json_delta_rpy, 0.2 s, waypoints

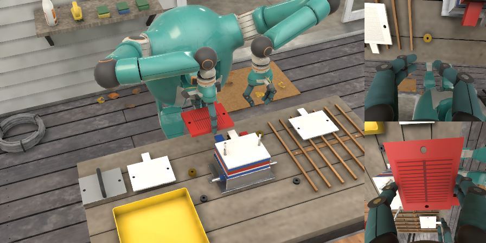R 443 -79 189, 3 0 -100, -100 0 -3, 113, tips 0 -65 147, 12 66 148, -12 66 148. L 383 142 147, 0 3 -100, -1 -100 -3, 33, tips 0 26 146, 12 -25 146, -12 -25 146. Base. Camera 1437 -438 1146, -71 19 -68, 31 95 -5

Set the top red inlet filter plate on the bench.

{"right": {"position": {"x": -56.8, "y": -39.7, "z": -111.6}, "rotation": {"roll": -0.1, "pitch": 1.0, "yaw": -0.1}, "grip": 0.79, "thumb": {"thumb_x": 0.0, "thumb_y": 39.7, "thumb_z": 0.5}, "index": {"index_x": 0.0, "index_y": -31.1, "index_z": 2.5}, "middle": {"middle_x": 0.0, "middle_y": -31.7, "middle_z": 3.3}}, "left": {"position": {"x": 83.4, "y": -110.6, "z": 8.1}, "rotation": {"roll": -0.2, "pitch": 0.0, "yaw": 0.0}, "thumb": {"thumb_x": 0.0, "thumb_y": 0.0, "thumb_z": 0.1}, "index": {"index_x": 0.0, "index_y": -0.1, "index_z": -0.1}, "middle": {"middle_x": 0.0, "middle_y": 0.2, "middle_z": -0.1}}, "base": {"forward": -0.7, "left": -0.6, "turn_left": 0.0}}
